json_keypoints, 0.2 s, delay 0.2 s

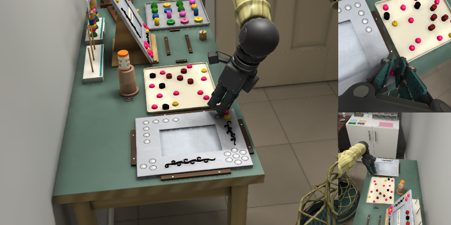R 506 78 857, 38 -17 -91, -41 -91 0, 15. Camera 409 1018 1510, 20 -79 -58, -98 -20 -6
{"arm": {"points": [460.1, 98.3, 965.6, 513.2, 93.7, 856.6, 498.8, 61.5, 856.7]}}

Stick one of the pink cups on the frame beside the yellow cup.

{"arm": {"points": [459.2, 98.3, 966.2, 513.4, 96.2, 857.3, 496.8, 59.3, 857.3]}}
